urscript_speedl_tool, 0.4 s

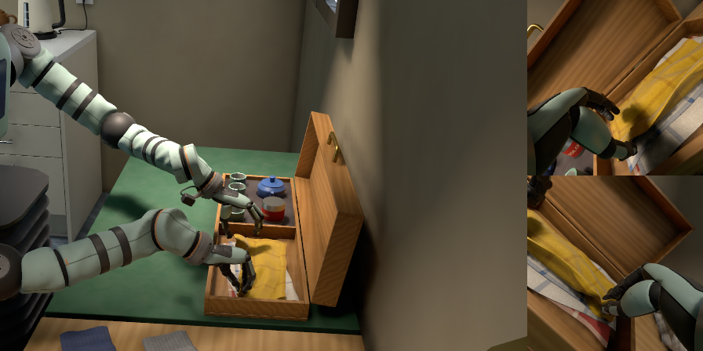R 9 659 973, 34 94 9, 94 -34 5, 0, tips 13 31 106, 19 42 105, 2 41 106. L 2 645 1161, 21 98 -3, -98 21 -4, 48, tips 13 -9 105, 18 -69 105, 3 -70 105. Base. Camera 1483, 3 40 92, 100 -8 0

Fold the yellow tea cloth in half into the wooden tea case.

speedl(in_tool([0.000, 0.000, 0.000, 0.00, 0.00, 0.00]), a=5) # right
rq_move(255) # right
set_thumb([0.000, 0.000, 0.000]) # right
set_index([0.000, 0.000, 0.000]) # right
set_middle([0.000, 0.000, 0.000]) # right
speedl(in_tool([0.010, -0.013, -0.101, 0.01, -0.04, 0.16]), a=5) # left
rq_move(97) # left
set_thumb([0.000, 0.000, 0.000]) # left
set_index([0.000, 0.000, 0.000]) # left
set_middle([0.000, 0.000, 0.000]) # left
set_base([0.000, 0.000, 0.000])
